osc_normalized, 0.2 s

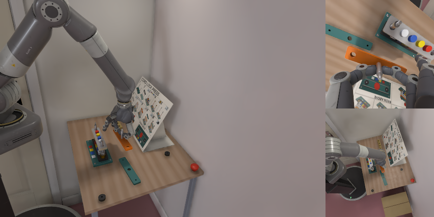R 446 -263 904, 1 6 -100, 8 99 6, 8, tips 0 -18 157, 30 101 173, 0 13 160, -30 101 173. Base. Camera -228 -884 1543, 77 45 -46, 54 -84 9

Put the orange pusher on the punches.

[-0.126, 0.211, 0.205, -0.001, 0.001, -0.046, 1.00, 0.000, 0.000, 0.000, 0.000, -0.015, 0.004, 0.000, 0.000, 0.000, 0.000, -0.022, 0.010, 0.000, 0.000, 0.000]
